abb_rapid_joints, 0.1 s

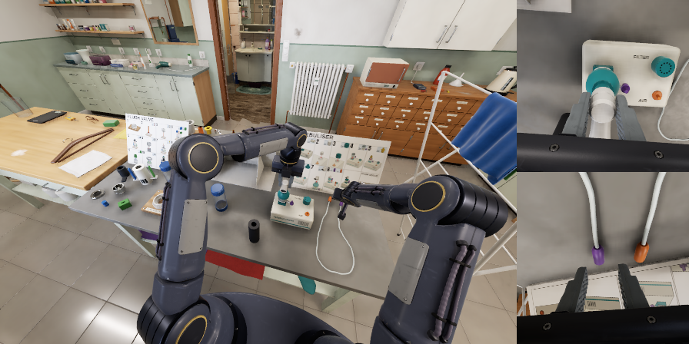R joints -2 49 -7 89 -73 18 -109, 650 -245 44, 56 -12 -82, 21 98 0, 35. L joints -16 46 16 68 -30 78 35, 542 32 196, 0 0 -100, -4 -100 0, 28. Torso joints 468. Base. Head 14 43. Camera 54 20 707, 71 18 -68, 25 -97 0
T_ROB_R: MoveAbsJ [-2.4,48.5,-7.1,89.0,-72.9,18.5,-108.7], vmax, fine, tool0;
T_ROB_R: g_MoveTo 34.8;
T_ROB_L: MoveAbsJ [-16.1,46.3,16.0,68.2,-29.9,78.4,35.3], vmax, fine, tool0;
T_ROB_L: g_MoveTo 28.2;
Set_torso [468.4];
Set_base [0.0,0.0,0.0];
Set_head [14.3,43.0];

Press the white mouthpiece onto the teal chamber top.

T_ROB_R: MoveAbsJ [-2.4,48.8,-7.3,88.9,-73.2,18.3,-108.4], vmax, fine, tool0;
T_ROB_R: g_MoveTo 34.3;
T_ROB_L: g_MoveTo 0.2;
Set_base [0.1,0.0,0.0];
